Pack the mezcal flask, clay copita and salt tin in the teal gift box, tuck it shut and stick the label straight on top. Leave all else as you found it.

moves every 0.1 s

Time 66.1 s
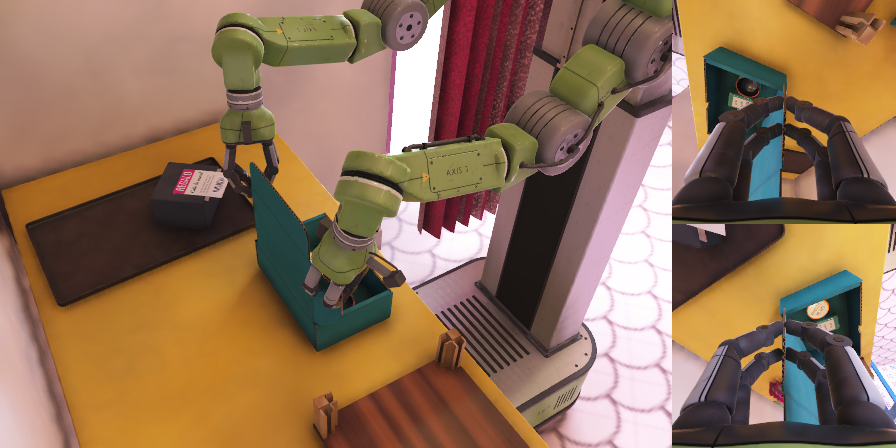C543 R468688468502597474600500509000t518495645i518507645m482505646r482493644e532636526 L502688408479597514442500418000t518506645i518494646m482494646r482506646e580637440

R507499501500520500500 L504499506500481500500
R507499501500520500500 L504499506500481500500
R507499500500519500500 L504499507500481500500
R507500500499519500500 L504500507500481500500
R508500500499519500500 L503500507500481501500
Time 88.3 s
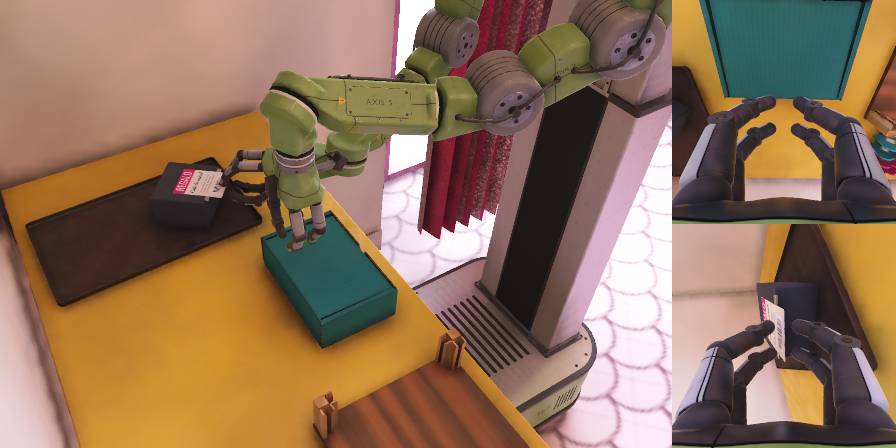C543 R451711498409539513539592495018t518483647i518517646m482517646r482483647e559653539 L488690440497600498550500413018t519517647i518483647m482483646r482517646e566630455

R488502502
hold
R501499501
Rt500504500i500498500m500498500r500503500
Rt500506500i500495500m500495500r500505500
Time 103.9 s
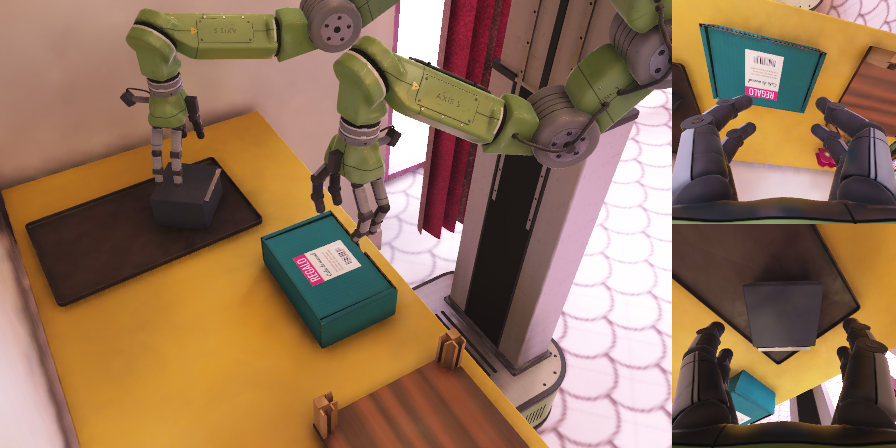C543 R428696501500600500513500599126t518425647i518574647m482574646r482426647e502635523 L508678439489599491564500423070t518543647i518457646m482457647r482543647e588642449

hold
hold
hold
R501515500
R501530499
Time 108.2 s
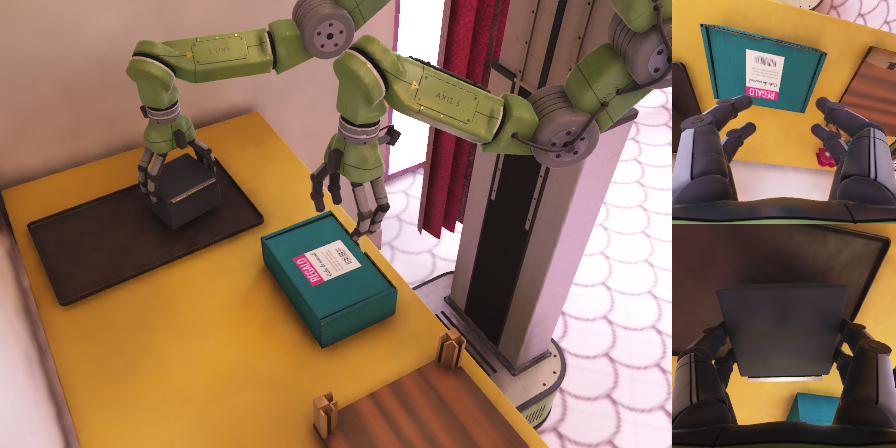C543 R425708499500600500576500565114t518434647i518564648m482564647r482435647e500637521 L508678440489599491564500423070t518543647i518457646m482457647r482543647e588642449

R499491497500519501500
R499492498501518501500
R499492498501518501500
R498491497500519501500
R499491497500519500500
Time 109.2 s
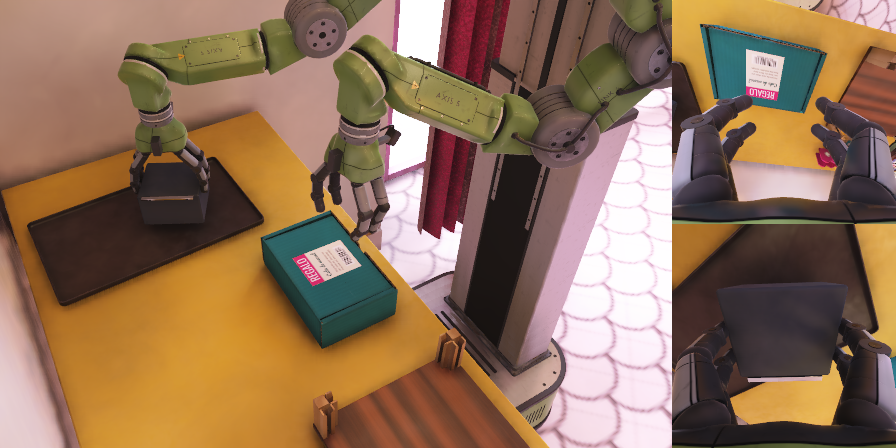C543 R422708497500600500600500499114t518434648i518564648m482564647r482435647e496636520 L508678440489599491564500423070t518543647i518457646m482457647r482543647e588642449

R498491497501519501500
R499492497501519501500
R499492497500519501500
R499492498500519500500
R499492498500519500500
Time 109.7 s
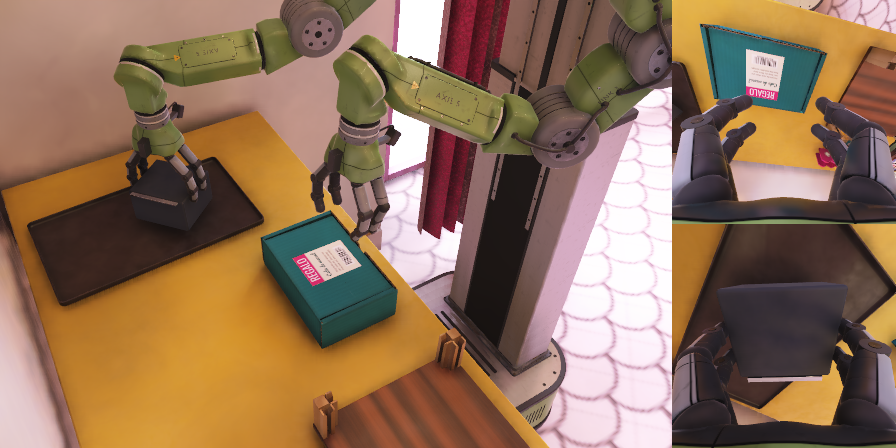C543 R420709496500600500593500464114t518434648i518564648m482564647r482435647e494635519 L508678440489599491564500423070t518543647i518457646m482457647r482543647e588642449

R499492497500519500500
R499492497500518501500
R499492497501518501500
R499493498501519500500
R499493498500519500500
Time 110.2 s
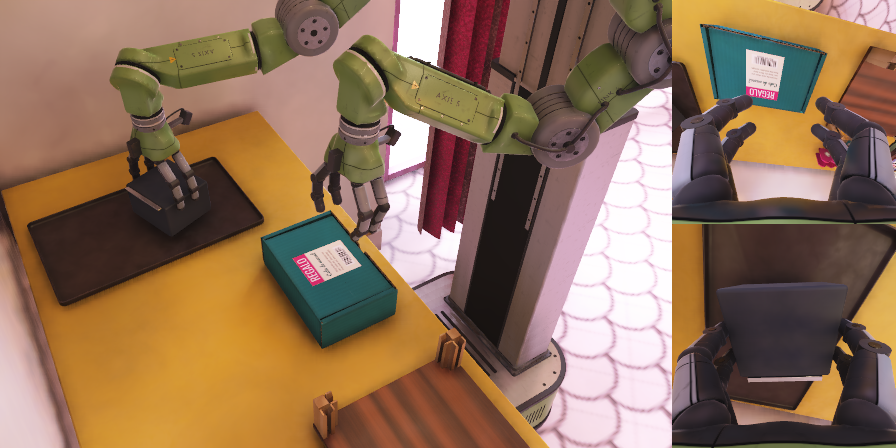C543 R419709494500600500575500434114t518434648i518564648m482564647r482435647e493633518 L508678440489599491564500423070t518543647i518457646m482457647r482543647e588642449

R499492498500519501500
R499492497500518501500
R499492497500517500500
R500497498500512500500
R501501499500506500500
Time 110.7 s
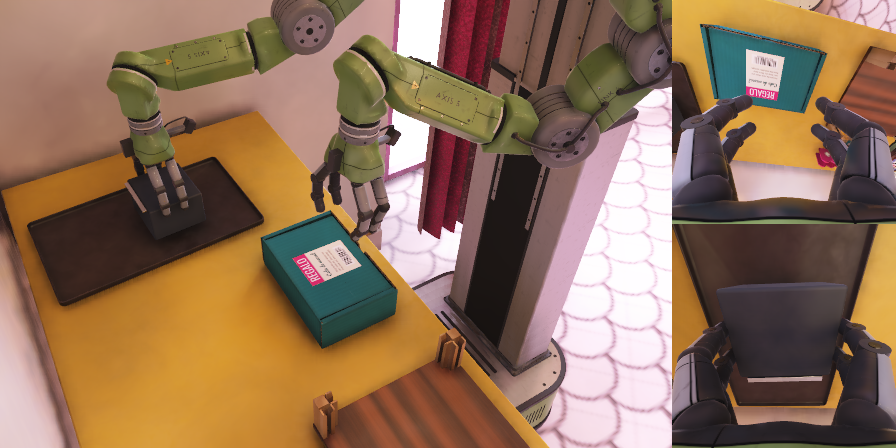C543 R418711493500600500554500416114t518434648i518564648m482564647r482435647e491632517 L508678440489599491564500423070t518543647i518457646m482457647r482543647e588642449

R502504500
R502503500
R502498500
R503497500
hold
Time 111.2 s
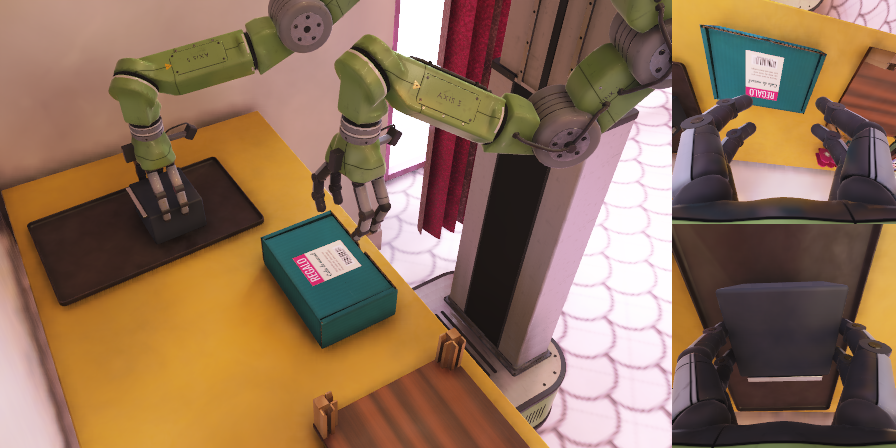C543 R417713493500600500553500415114t518434647i518564648m482564647r482435647e489631517 L508678440489599491564500423070t518543647i518457646m482457647r482543647e588642449

hold
R502492500
hold
hold
hold
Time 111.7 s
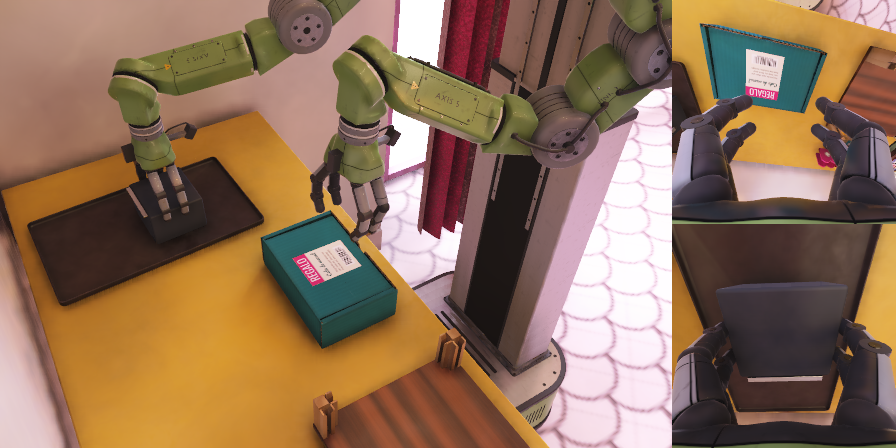C543 R418713493500600500553500415114t518434648i518564648m482564647r482435647e490632517 L508678440489599491564500423070t518543647i518457646m482457647r482543647e588642449

R503491500
hold
hold
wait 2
R501498500t500516503i500476503m500475503r500525503
Rt500501500i500500501m500500501r500500501
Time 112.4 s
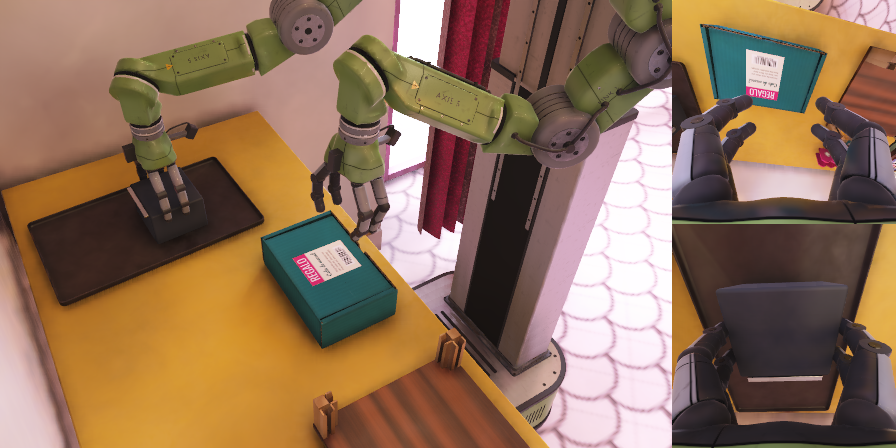C543 R418713493500600500553500415114t518434647i518564648m482565647r482435647e490632517 L508678440489599491564500423070t518543647i518457646m482457647r482543647e588642449

R502497500t500499500i500501500m500501500r500499500
Rt500498500i500501500m500501500r500498500
Rt500498500i500501500m500501500r500498500
Rt500498500i500501500m500502500r500498500
Rt500494500i500505500m500506500r500495500
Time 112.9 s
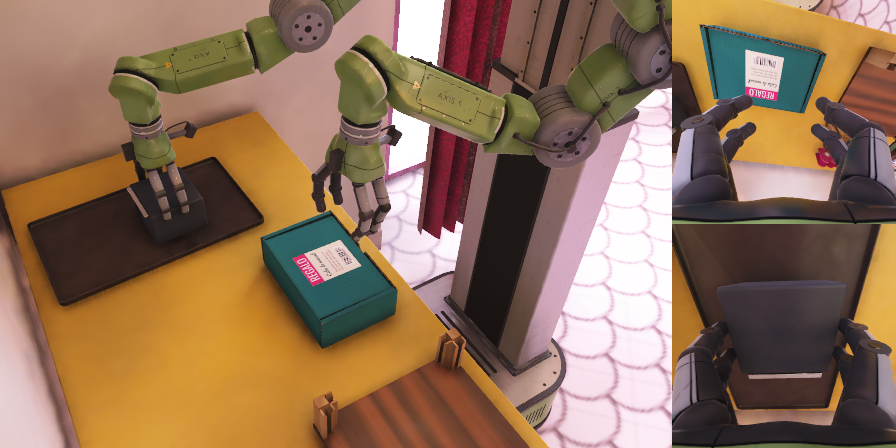C543 R418713493500600500553500415121t518431647i518568648m482568647r482431647e489631517 L508678440489599491564500423070t518543647i518457646m482457647r482543647e588642449

Rt500495500i500505500
hold
Ri500502500m500501500r500499500
R502493500
R501483500
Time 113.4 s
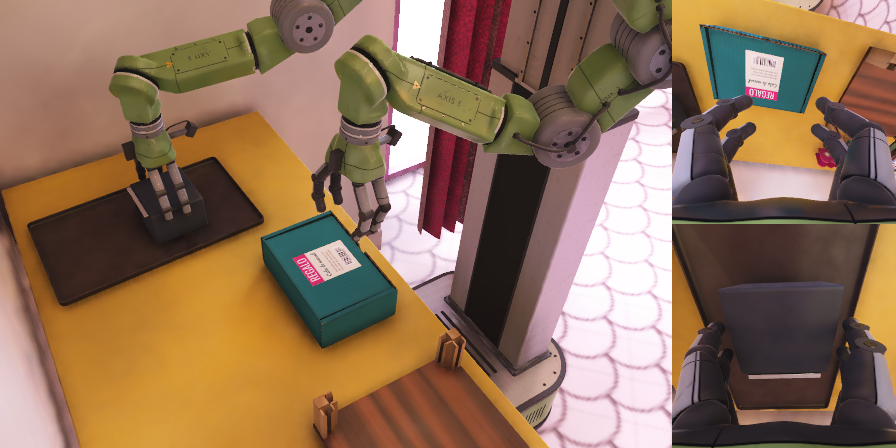C543 R418711493500600500553500415126t518426647i518574647m482574647r482426647e490632517 L508678440489599491564500423070t518543647i518457646m482457647r482543647e588642449

R500470500
R500457500
R501455500
R502462500
R502475500
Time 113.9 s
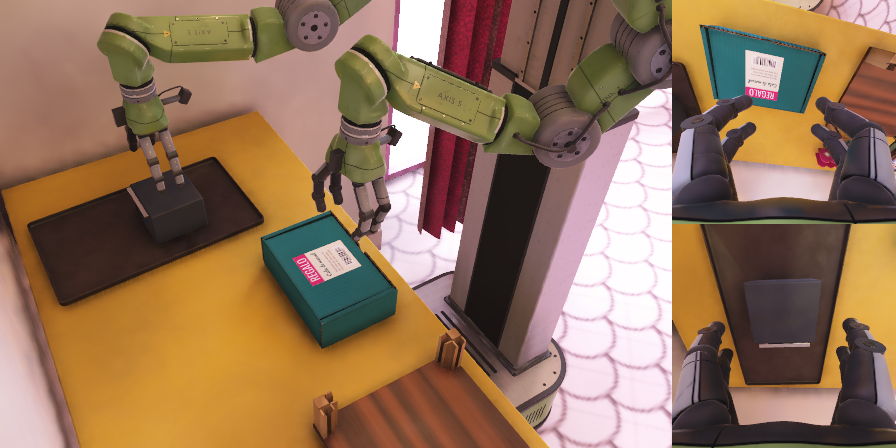C543 R418692493499600500553500415126t518426647i518574647m482574647r482426647e492631518 L509678440489599491564500423070t518543647i518457646m482457647r482543647e588642449

hold
R501497500
hold
R501499500500501500500
hold
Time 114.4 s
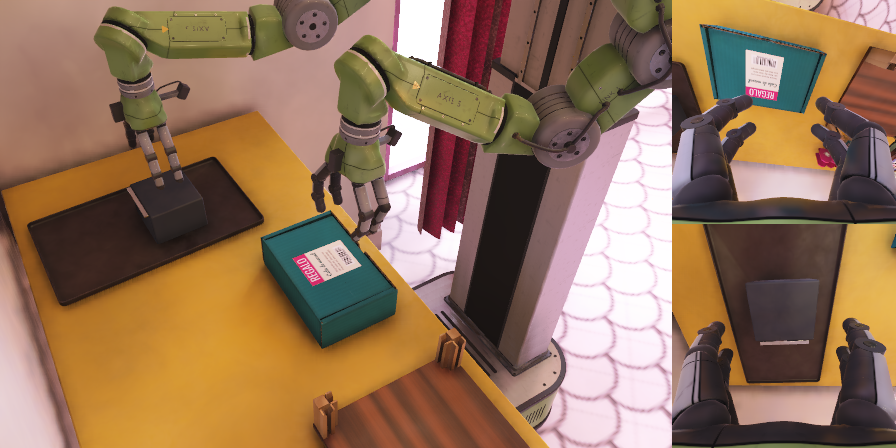C543 R418691493500600500553500415126t518426647i518574647m482574647r482426647e491631517 L508678440489599491564500423070t518543647i518457646m482457647r482543647e588642449

hold
hold
hold
hold
hold
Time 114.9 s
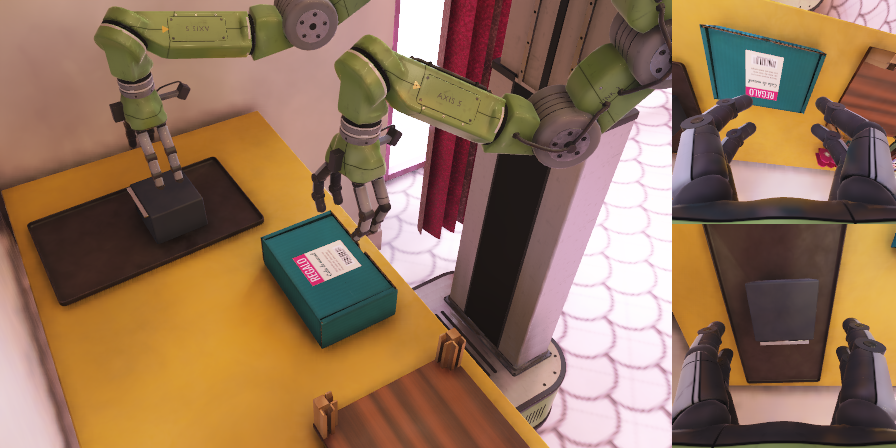C543 R418691493500600500553500415126t518426647i518574647m482574647r482426647e491631517 L508678440489599491564500423070t518543647i518457646m482457647r482543647e588642449

hold
hold
hold
hold
hold
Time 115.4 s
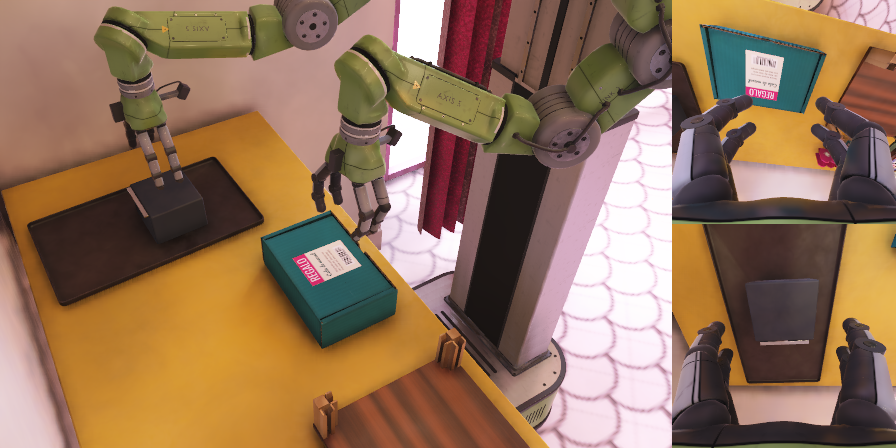C543 R418691493500600500553500415126t518426647i518574647m482574647r482426647e491631517 L508678440489599491564500423070t518543647i518457646m482457647r482543647e588642449

done
